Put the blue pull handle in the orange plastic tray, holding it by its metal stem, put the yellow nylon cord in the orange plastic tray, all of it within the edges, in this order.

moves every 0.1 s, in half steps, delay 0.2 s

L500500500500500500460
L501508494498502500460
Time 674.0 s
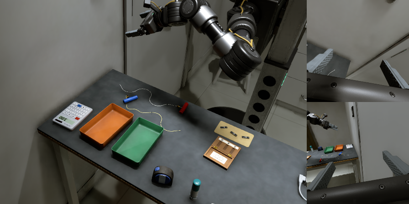C542 R549646668433507426426487566110e641682728 L488643525429550550542474587110e575626444

L502522484494506499460
L503544470489514495460
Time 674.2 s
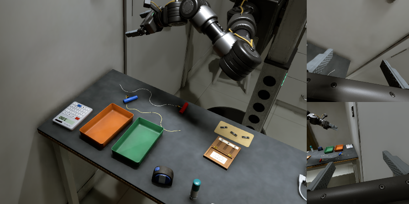C542 R549646668433507426426487566110e641682728 L488643524429550550543474587105e575626444

L506566456483520492460
L507584444479526491460
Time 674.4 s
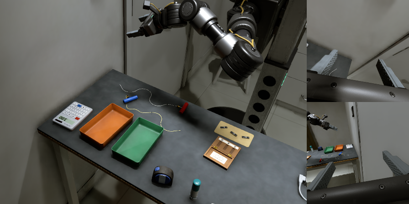C542 R549646668433507426426487566110e641682728 L488647522431552550546477586076e577626444

L509592436477528493462
L507594436477530493500
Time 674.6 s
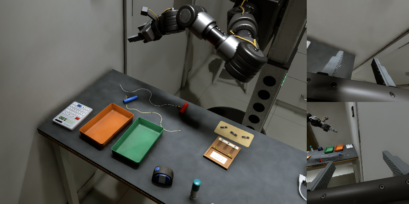C542 R549646668433507426426487566110e641682728 L489655517437558552552481583052e581626443

L507594436477530493500
L507594436477530493500e494500501
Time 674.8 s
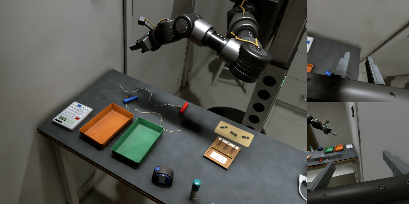C542 R549646668433507426426487566110e641682728 L489664511444563554560486579028e583626443

L509594434475530494500
L506594438477530495500
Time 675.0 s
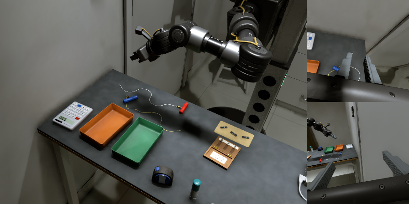C542 R549646668433507426426487566110e641682728 L490673504451568554567490573028e583626443

L506598438477530495500
L503600449479528495500
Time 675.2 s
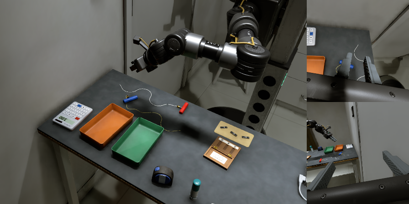C542 R549646668433507426426487566110e641682728 L491682498458573553574495567028e581625443

L500598463482522496500
L499586479488514497500
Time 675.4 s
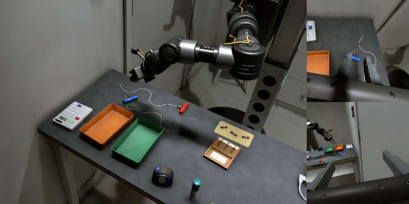C542 R549646668433507426426487566110e641682728 L491692493464578552580498559028e577624444

L497566493494508499500
L498540501
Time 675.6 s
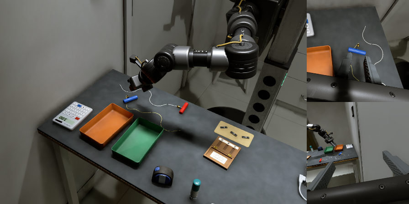C542 R549646668433507426426487566110e641682728 L491700490468580550584499555028e574625445

hold
hold
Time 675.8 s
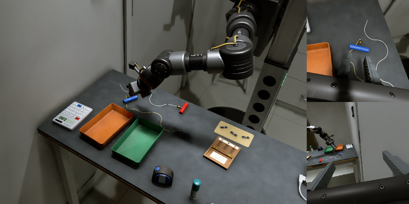C542 R549646668433507426426487566110e641682728 L491705491469581550585499553028e572626445

L500500500
hold
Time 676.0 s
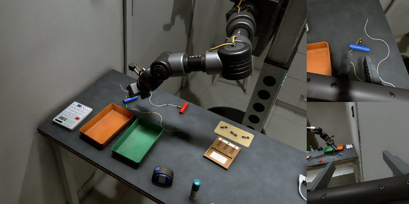C542 R549646668433507426426487566110e641682728 L491706491469581550584500553028e571626445

L498502501
L493510513
L485520527
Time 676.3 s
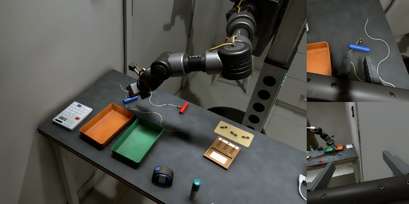C542 R549646668433507426426487566110e641682728 L490706491469581550584500554028e571626445

L478532544
L471542553
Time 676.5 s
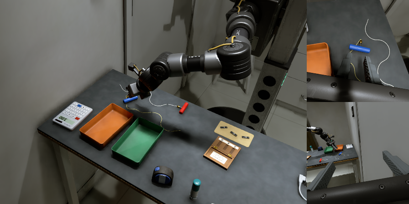C542 R549646668433507426426487566110e641682728 L489708493469581550584500554028e569627446

L470546559
L473544553498498501500
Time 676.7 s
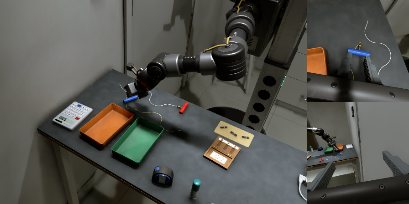C542 R549646668433507426426487566110e641682728 L487711498469581550584499553028e565629447

L481540539
L488534524
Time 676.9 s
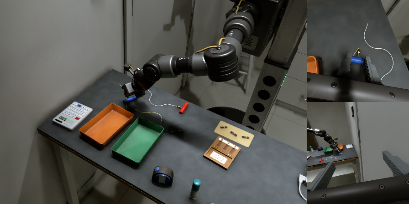C542 R549646668433507426426487566110e641682728 L484716503469581550584500554028e559632449

L493530511
L497526505
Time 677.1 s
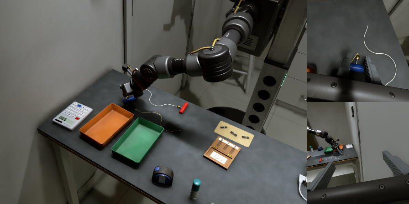C542 R549646668433507426426487566110e641682728 L482719506468581549584500554028e556633450

hold
hold
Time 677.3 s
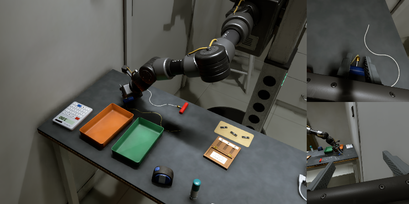C542 R549646668433507426426487566110e641682728 L482722507468581549584500554028e555634451

hold
L502500500500500500472
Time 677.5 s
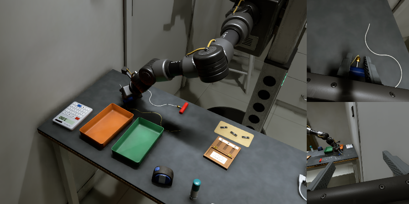C542 R549646668433507426426487566110e641682728 L482723507468581549584500554028e555634451

hold
L500500500
hold
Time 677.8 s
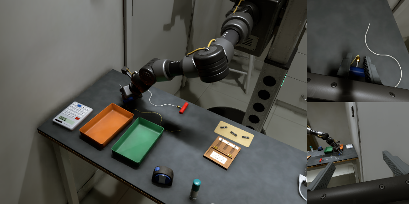C542 R549646668433507426426487566110e641682728 L482723507468581549584500554016e555634451

L500496500
L500484500
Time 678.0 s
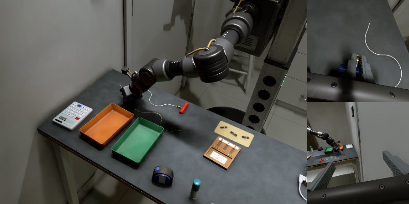C542 R549646668433507426426487566110e641682728 L482723507468581549584500554009e555634451

L500468500e514502493
L500448500
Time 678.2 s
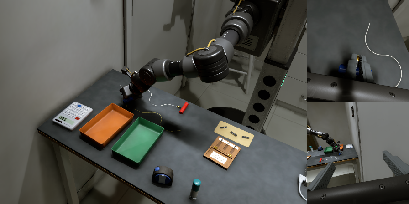C542 R549646668433507426426487566110e641682728 L482723507468581549584500554008e555634451

L499434496
L493428484
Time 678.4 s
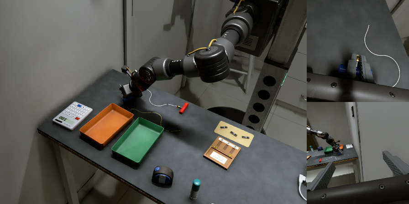C542 R549646668433507426426487566110e641682728 L482719507468581549584501554008e557634450

L491432475
L488448473
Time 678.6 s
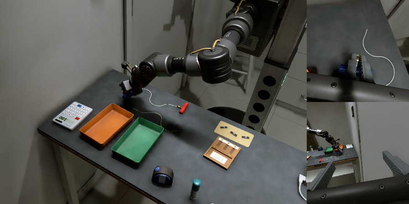C542 R549646668433507426426487566110e641682728 L482712506468581549584501554008e559633449

L491466477
L495482487
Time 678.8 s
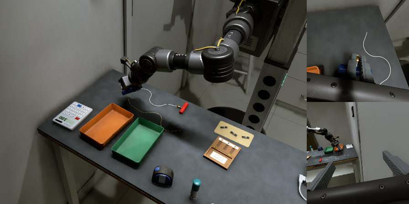C542 R549646668433507426426487566110e641682728 L481706504468581549584501554008e560632448

hold
hold
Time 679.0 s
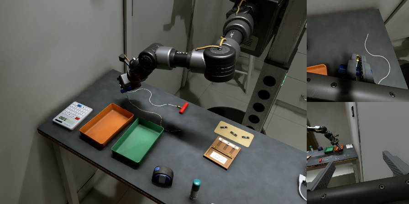C542 R549646668433507426426487566110e641682728 L480703501468581549584500554008e561632448

hold
L493500488502494500500
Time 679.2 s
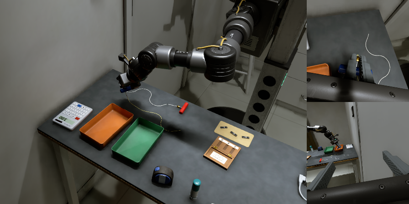C542 R549646668433507426426487566110e641682728 L480703501468581549584500554008e561631448

L484502470502486500500
L471502446501474502500
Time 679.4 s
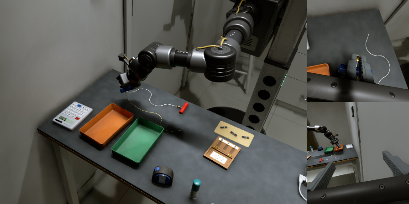C542 R549646668433507426426487566110e641682728 L479703501468581549583500555008e561631448

L465502430503466503500
L457502418503460503500
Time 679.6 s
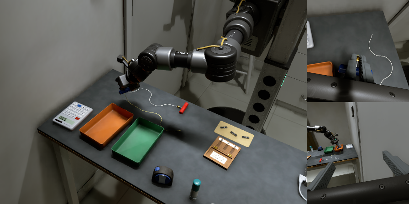C542 R549646668433507426426487566110e641682728 L477703496464581547579500561008e562631448

L457502412503458503500
L457508410501458504500e504510499
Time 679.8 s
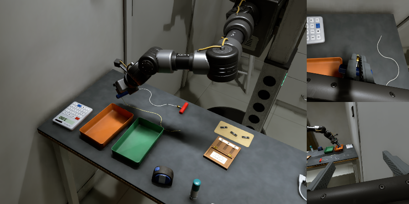C542 R549646668433507426426487566110e641682728 L473703488457580543571500571008e563631448

L458516414501460504500
L466540435501468504500
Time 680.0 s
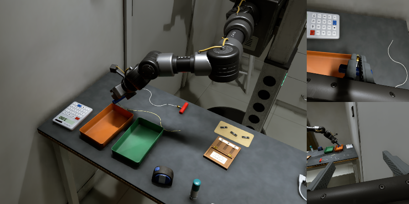C542 R549646668433507426426487566110e641682728 L469704480451579537560499580008e563631447

L479562456501478502500
L490570479
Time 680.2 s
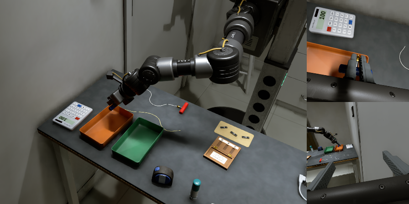C542 R549646668433507426426487566110e641682728 L465707473446578532551500586008e563633447

L497562493
L500548500
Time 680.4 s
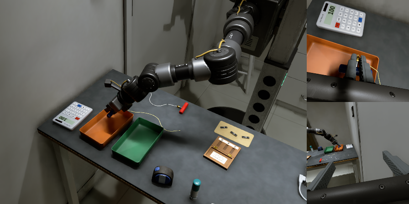C542 R549646668433507426426487566110e641682728 L464714470444578530546499589008e561634448

L502536500500500500514
L501520502
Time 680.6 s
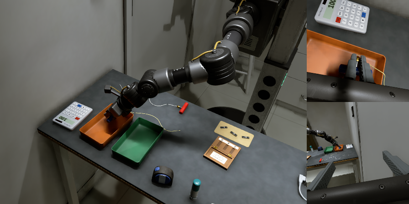C542 R549646668433507426426487566110e641682728 L464719470444578530546500589008e559635449

hold
hold
